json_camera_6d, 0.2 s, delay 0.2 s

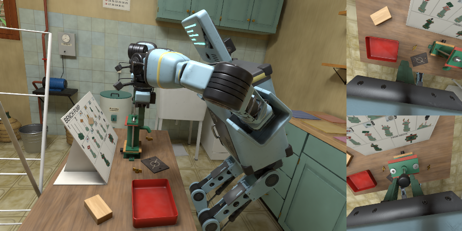R -174 -75 955, -11 94 32, -15 -33 93, 30. L -117 25 752, -11 94 33, -14 -34 93, 0. Base. Camera 537, 11 -94 -32
{"right": {"position": [-0.174, -0.075, 0.955], "rotation": [-0.983, -0.058, -0.176, -0.148, -0.331, 0.932], "gripper": 0.030}, "left": {"position": [-0.117, 0.025, 0.752], "rotation": [-0.985, -0.058, -0.165, -0.136, -0.339, 0.931], "gripper": 0.000}, "base": [0.000, 0.000, 0.000]}

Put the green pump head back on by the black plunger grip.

{"right": {"position": [-0.179, -0.039, 0.967], "rotation": [-0.983, -0.058, -0.177, -0.148, -0.331, 0.932], "gripper": 0.000}, "left": {"position": [-0.117, 0.025, 0.752], "rotation": [-0.985, -0.058, -0.165, -0.136, -0.339, 0.931], "gripper": 0.000}, "base": [0.000, 0.000, 0.000]}
